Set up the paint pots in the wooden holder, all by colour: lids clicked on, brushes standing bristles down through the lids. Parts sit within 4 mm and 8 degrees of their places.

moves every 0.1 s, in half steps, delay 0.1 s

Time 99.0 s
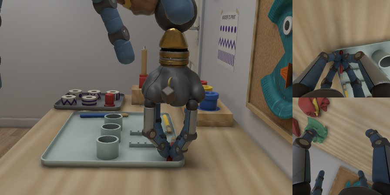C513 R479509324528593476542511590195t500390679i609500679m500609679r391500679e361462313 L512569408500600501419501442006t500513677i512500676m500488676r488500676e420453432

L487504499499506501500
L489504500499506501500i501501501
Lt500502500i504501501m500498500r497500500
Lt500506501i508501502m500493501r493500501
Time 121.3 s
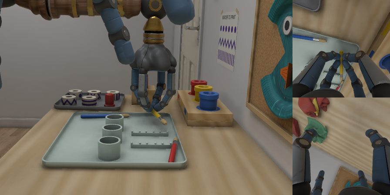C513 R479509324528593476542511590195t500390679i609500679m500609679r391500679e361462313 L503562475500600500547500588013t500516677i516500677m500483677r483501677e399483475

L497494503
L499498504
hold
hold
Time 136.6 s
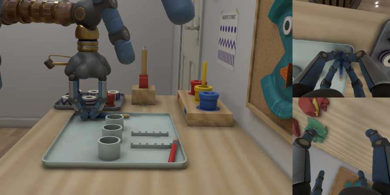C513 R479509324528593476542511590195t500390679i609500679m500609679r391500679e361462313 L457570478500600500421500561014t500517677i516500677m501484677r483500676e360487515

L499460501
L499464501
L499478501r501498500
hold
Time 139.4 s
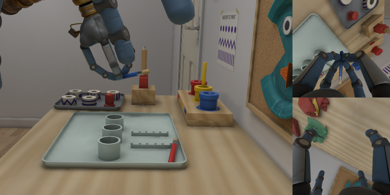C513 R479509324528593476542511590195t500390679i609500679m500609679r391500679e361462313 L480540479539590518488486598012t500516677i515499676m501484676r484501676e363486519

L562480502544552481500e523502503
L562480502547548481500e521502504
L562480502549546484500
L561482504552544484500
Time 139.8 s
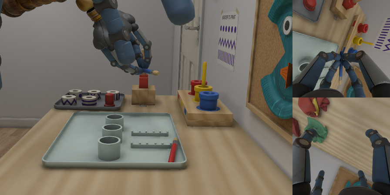C513 R479509324528593476542511590195t500390679i609500679m500609679r391500679e361462313 L496535480559576527521453586012t500516677i514499676m501484676r484501676e368487519

L561482504554540485500
L559482502558536487500
L561482504559534488500
L561482504561532490500
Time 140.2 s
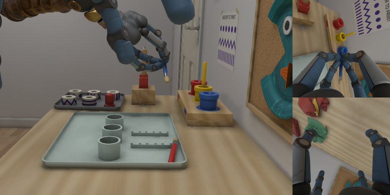C513 R479509324528593476542511590195t500390679i609500679m500609679r391500679e361462313 L510530481575557534538421549012t500516677i514499676m501484676r484501676e372488516

L561482504564528490500
L562482505564524490500
L571480505564520490500
L574480505565516491500
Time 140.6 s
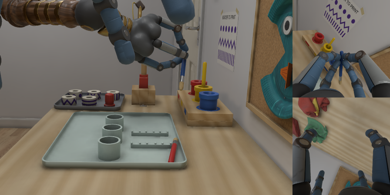C513 R479509324528593476542511590195t500390679i609500679m500609679r391500679e361462313 L525525481586534539538407498012t500516677i514499676m501484676r484501676e377488509

L568486505566512492500
L558492504564510492500
L540500503551506494500
L521506504537502497500
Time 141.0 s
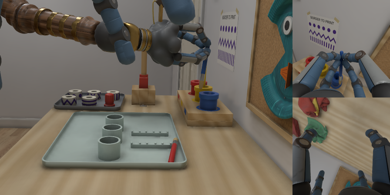C513 R479509324528593476542511590195t500390679i609500679m500609679r391500679e361462313 L541521482591509541531419449012t500516677i514499676m501484676r484501676e384488495

L507506504521502498500
hold
hold
hold
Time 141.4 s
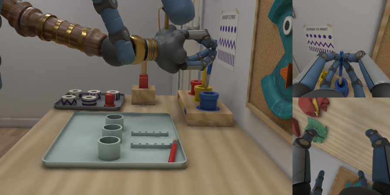C513 R479509324528593476542511590195t500390679i609500679m500609679r391500679e361462313 L544522482591500541529430435012t500516677i514499676m501484676r484501676e387488490

L499498501
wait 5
L497498503
hold
hold
L496512504498500487500
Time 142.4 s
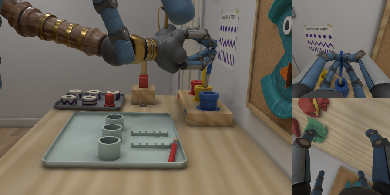C513 R479509324528593476542511590195t500390679i609500679m500609679r391500679e361462313 L544522482591500541529430435012t500516677i514499676m501484676r484501676e387488490

L494526506498500476500
L496534501498500482500
L499536499
L499538501
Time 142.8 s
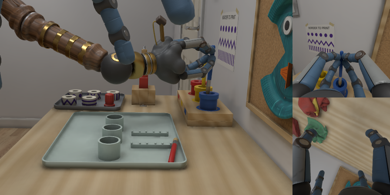C513 R479509324528593476542511590195t500390679i609500679m500609679r391500679e361462313 L543527482591489541520426436012t500516677i514499676m501484676r484501676e391487486

L497540506
L497540503
L497540503500500500500
L499536501
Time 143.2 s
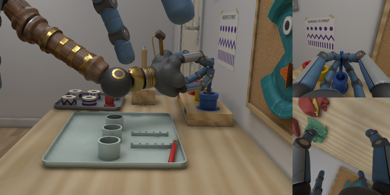C513 R479509324528593476542511590195t500390679i609500679m500609679r391500679e361462313 L543536482591489541520426436012t500516677i514499676m501484676r484501676e397485482

L500530503
L500516503
hold
hold
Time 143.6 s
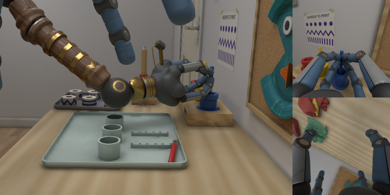C513 R479509324528593476542511590195t500390679i609500679m500609679r391500679e361462313 L543542482591489541520426435012t500516677i514499676m501484676r484501676e403483479

hold
hold
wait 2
L496496501
L492494500
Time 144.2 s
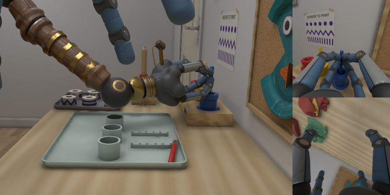C513 R479509324528593476542511590195t500390679i609500679m500609679r391500679e361462313 L543542482591489541520426436012t500516677i514499676m501484676r484501676e402483479

L494498500
L496504501t500501500
L496504501i501501500m499500500r500499500
L494502500t500505501i506501502m499496502r496499502
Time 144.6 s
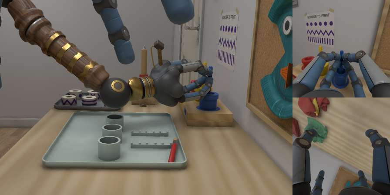C513 R479509324528593476542511590195t500390679i609500679m500609679r391500679e361462313 L542542482591489541520426436012t500516677i514499676m501484676r484501676e402483479

Lt500510502i512501503m499489503r490499503
Lt500509502i511500503
Lr493500501
hold
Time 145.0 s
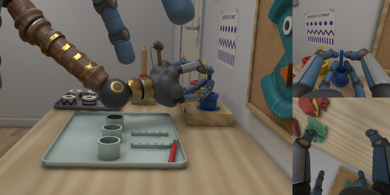C513 R479509324528593476542511590195t500390679i609500679m500609679r391500679e361462313 L542543482591489541520426436031t500526679i525500679m500475679r475500679e402483479

hold
L496498501i501500500
L483500494
L466502489e477504497
L453502485
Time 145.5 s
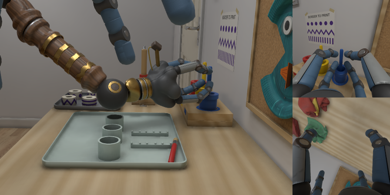C513 R479509324528593476542511590195t500390679i609500679m500609679r391500679e361462313 L539543480591489541520426436034t500527679i527500679m500473679r473500679e400484479

L449502481
L466502489
hold
hold
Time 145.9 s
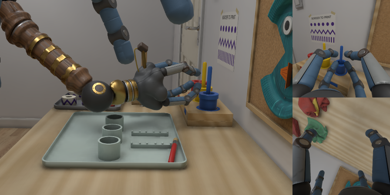C513 R479509324528593476542511590195t500390679i609500679m500609679r391500679e361462313 L531544477591489540520426436034t500527679i527500679m500473679r473500679e393486482

hold
hold
hold
hold
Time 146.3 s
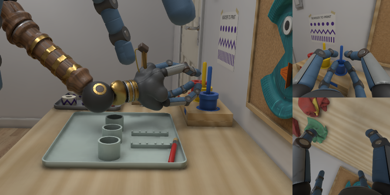C513 R479509324528593476542511590195t500390679i609500679m500609679r391500679e361462313 L532544477591489541520426436034t500527679i527500679m500473679r473500679e393485481

hold
hold
hold
L499492501482502499500
L497484500462504496500
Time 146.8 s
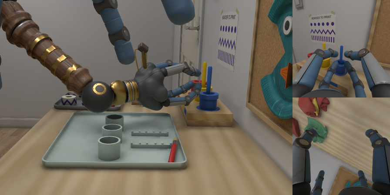C513 R479509324528593476542511590195t500390679i609500679m500609679r391500679e361462313 L532544477591490541520425437034t500527679i527500679m500473679r473500679e393485481

L494478497446504495500
L494476492436502493500t500497500i497500500m500503500r502500500
L493478484431500493500t500498499i497500499m500502499r502500499
L491482480431498493500t500495498i493500497m500507497r507500497
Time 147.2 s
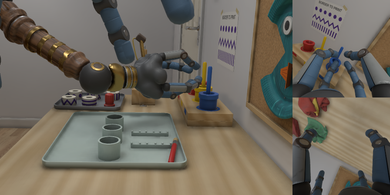C513 R479509324528593476542511590195t500390679i609500679m500609679r391500679e361462313 L531540475591504540515404475031t500525679i526500679m500475679r474500679e386488490

L490488473432496495500t500498500i498500500m500502500r503500500
L490492470432492495500t500498499i497500499m500503499r502500499
L487494465432490495500t500497499i495500498m500505498r504500498
L487496459432488495500t500501501i501500501m500499501r499500501
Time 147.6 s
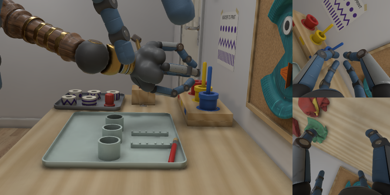C513 R479509324528593476542511590195t500390679i609500679m500609679r391500679e361462313 L529538469590520538510405528024t500522678i521500678m500479677r478500677e383488495

L487500459432484498500t500499500i498500499m500502499r502500500
L486502461434480499500t500498499i496500499m500503499r504500499
L487502462435478498500t500501501i501500501m500498501r498500501
L488502463435476498500i504500502m500496502r497500502
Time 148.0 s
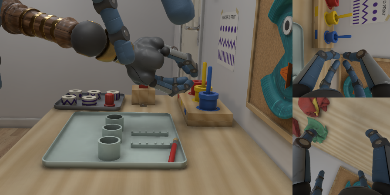C513 R479509324528593476542511590195t500390679i609500679m500609679r391500679e361462313 L526539459586537534500432573019t500520677i518500677m500482676r481500677e382488495

L487502465436474499500
L487502465438472500500
L490502465439470502500
L490502465439466502500
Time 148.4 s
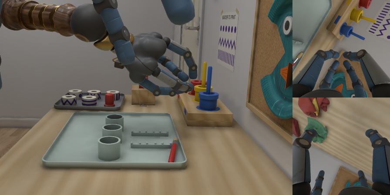C513 R479509324528593476542511590195t500390679i609500679m500609679r391500679e361462313 L523540450580552530481474595025t500522679i522500679m500477678r477500679e384488491

L488502463441464503500
L488502463442462505500
L488502463443460503500e510494462
L487502465445458505500
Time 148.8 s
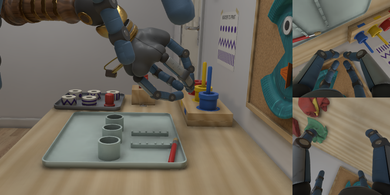C513 R479509324528593476542511590195t500390679i609500679m500609679r391500679e361462313 L521542441571566525454517587025t500522679i522500679m500477678r477500679e386487486

L486502463448456507500
L488502466449454509500
L488504463451452507500
L490502465453450507500
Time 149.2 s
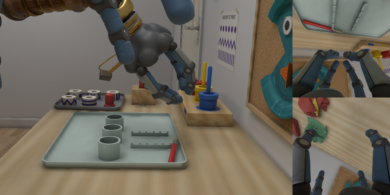C513 R479509324528593476542511590195t500390679i609500679m500609679r391500679e361462313 L518543432560578519427544553026t500522679i522500679m500477678r477500679e388486478

L490502465456448510500
L488502463458446512500
L488504463458446512500e514482446
L490504468459446513500
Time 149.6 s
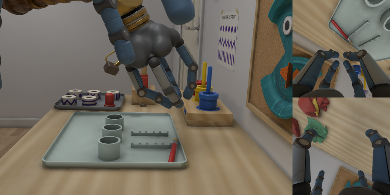C513 R479509324528593476542511590195t500390679i609500679m500609679r391500679e361462313 L515544423548587513412548503026t500522679i522500679m500477678r477500679e391483469

L488508469463444514500
L490510473468442516500
L493512476469440517500
L494516480472444517500
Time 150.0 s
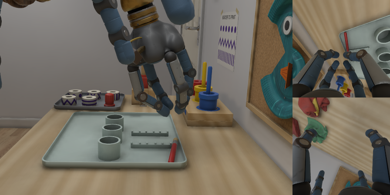C513 R479509324528593476542511590195t500390679i609500679m500609679r391500679e361462313 L513547416533594506418532452026t500522679i522500679m500477678r477500679e394479459

L493520482479458513500
L491524483487474507500
L493530484494488503500
L493538487
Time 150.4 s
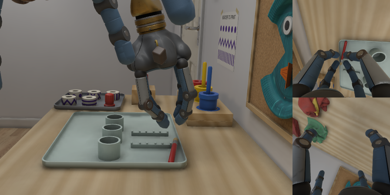C513 R479509324528593476542511590195t500390679i609500679m500609679r391500679e361462313 L511553411524597501434517427026t500522679i522500679m500477678r477500679e398475452

L494542492500500500500
L497538497
L499520501
hold
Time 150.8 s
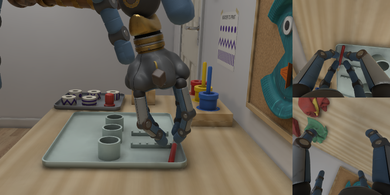C513 R479509324528593476542511590195t500390679i609500679m500609679r391500679e361462313 L511562409524597501434517427026t500522679i522500679m500477678r477500679e400474451

hold
L499498501
hold
L499498501
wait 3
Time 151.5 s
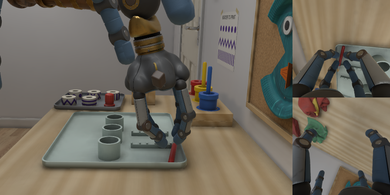C513 R479509324528593476542511590195t500390679i609500679m500609679r391500679e361462313 L511562409524597501434517427026t500522679i522500679m500477678r477500679e400474451

L500514503
L500532503
L501536501e517490489
L506530503e518488487
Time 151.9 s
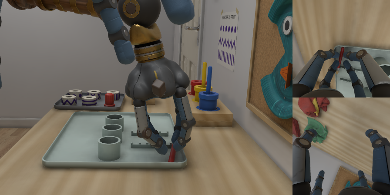C513 R479509324528593476542511590195t500390679i609500679m500609679r391500679e361462313 L511566409524597501434517427026t500522679i522500679m500477678r477500679e401474451

L507518504
L510506504
L514498506
L516498510
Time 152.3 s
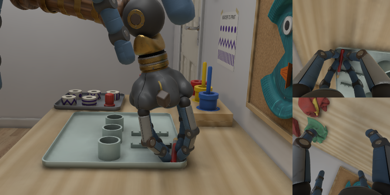C513 R479509324528593476542511590195t500390679i609500679m500609679r391500679e361462313 L513570409524597501434517427025t500522679i522500679m500477678r477500679e404472449

L516498513
L514498514m500499501
L510498510
L504496507
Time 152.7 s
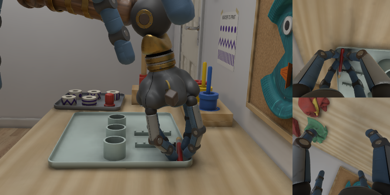C513 R479509324528593476542511590195t500390679i609500679m500609679r391500679e361462313 L517570411524597501434517427025t500523679i522500678m500478678r477500679e407471449

L503490506500500500500
L504484504500500503500
L510486501500500506500
L516490501
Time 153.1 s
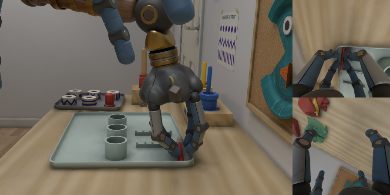C513 R479509324528593476542511590195t500390679i609500679m500609679r391500679e361462313 L518568412522597501434516427026t500523679i522500679m500477679r477500679e408470448

L511498503500500503500
L506502503
L500502508
L499500516
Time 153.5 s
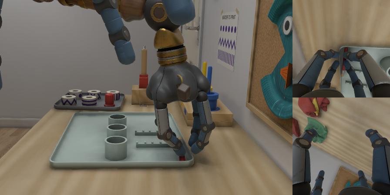C513 R479509324528593476542511590195t500390679i609500679m500609679r391500679e361462313 L521568412520598501433514427025t500521678i522500679m500477679r477500679e413468447

L499500527t500502501
L497502537
L496502544
L496500547
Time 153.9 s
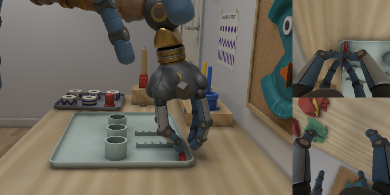C513 R479509324528593476542511590195t500390679i609500679m500609679r391500679e361462313 L521568417521598501433515427026t500522679i522500679m500477679r477500679e411469449

L497500540
L499500527t500501500
L497502514r498499501
Lt500500499r496499502
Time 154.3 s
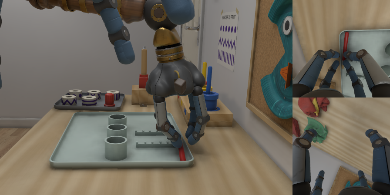C513 R479509324528593476542511590195t500390679i609500679m500609679r391500679e361462313 L521568424521598501433514427027t500523679i522500679m500477679r481501677e409472453

L499500504t500499500r495498503
Lr494498503
Lr493498504
Lr492498504
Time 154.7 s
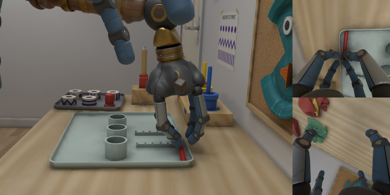C513 R479509324528593476542511590195t500390679i609500679m500609679r391500679e361462313 L521568424521598501433515427026t500522679i522500679m500477679r481501677e409472453

L497498503501500499500
L496490499506496497500r491497504
L493482487511494497500r491498504
L491482463517496497500
L491488443521500496500r502501499
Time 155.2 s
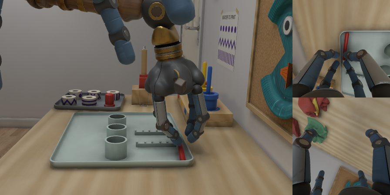C513 R479509324528593476542511590195t500390679i609500679m500609679r391500679e361462313 L520566423522597506435519426026t500522679i522500679m500477679r473499681e408472452

L490498439517500497500r505501498
L490504448511500500500r505501498
L494512469
L497516489
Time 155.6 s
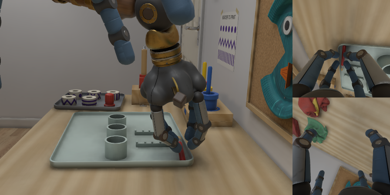C513 R479509324528593476542511590195t500390679i609500679m500609679r391500679e361462313 L518565411523596518436529429026t500522679i522500679m500477679r476499680e413465444

L500512508
L506502517
L507500524
L507498527
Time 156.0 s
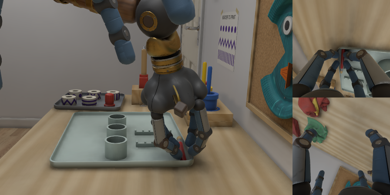C513 R479509324528593476542511590195t500390679i609500679m500609679r391500679e361462313 L519568411523596518436529429026t500523679i522500679m500477679r477500679e415464443

L507498530
L507498530
L506498523e507496499
L504496513
